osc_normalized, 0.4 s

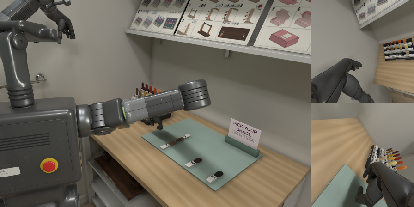R 332 -531 60, 10 -24 -97, 93 36 1, 16, tips 18 25 107, 17 69 108, 7 44 74, -10 40 66, -22 39 59. L 511 -122 508, 7 -4 -100, -86 50 -8, 96, tips 15 12 123, 21 -106 124, 4 -106 125, -13 -107 122, -28 -104 102. Base. Camera -660 -179 650, 87 -30 -39, -31 -95 3

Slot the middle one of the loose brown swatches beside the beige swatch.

[-0.444, -0.062, -0.038, 0.564, 0.194, -0.006, 0.66, 0.000, 0.000, 0.000, 0.000, 0.000, 0.000, 0.000, 0.000, 0.000, 0.000, 0.000, 0.000, 0.000, 0.000, 0.000, -0.004, -0.001, 0.001, 0.000, 0.000, 0.000, -1.00, 0.000, 0.000, 0.000, 0.000, 0.000, 0.000, 0.000, 0.000, 0.000, 0.000, 0.000, 0.000, 0.000, 0.000, 0.000, 0.000, 0.000, 0.000]
